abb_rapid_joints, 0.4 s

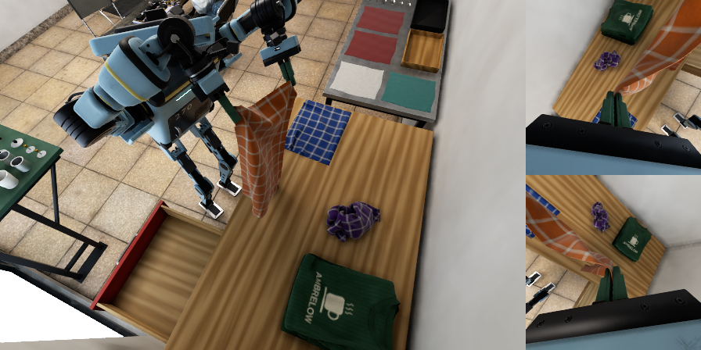R joints 160 27 -91 79 103 -95 -11, 530 -138 1369, 54 5 -84, 77 -43 47, 2. L joints 152 38 -90 103 97 -82 8, 514 130 1279, 58 -18 -80, -74 -53 -41, 2. Torso joints 436. Base. Camera 884 -434 1852, -35 37 -86, 78 62 -5
T_ROB_R: MoveAbsJ [159.9,26.6,-91.1,79.3,102.8,-95.0,-11.2], vmax, fine, tool0;
T_ROB_R: g_MoveTo 2.0;
T_ROB_L: MoveAbsJ [152.4,38.1,-90.0,103.3,97.2,-81.7,7.7], vmax, fine, tool0;
T_ROB_L: g_MoveTo 1.9;
Set_torso [435.5];
Set_base [0.0,0.0,0.0];

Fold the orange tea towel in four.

T_ROB_R: MoveAbsJ [159.3,31.5,-90.6,84.4,101.5,-96.1,-21.5], vmax, fine, tool0;
T_ROB_R: g_MoveTo 0.0;
T_ROB_L: MoveAbsJ [153.0,32.7,-87.1,95.1,99.5,-90.5,-7.4], vmax, fine, tool0;
T_ROB_L: g_MoveTo 0.0;
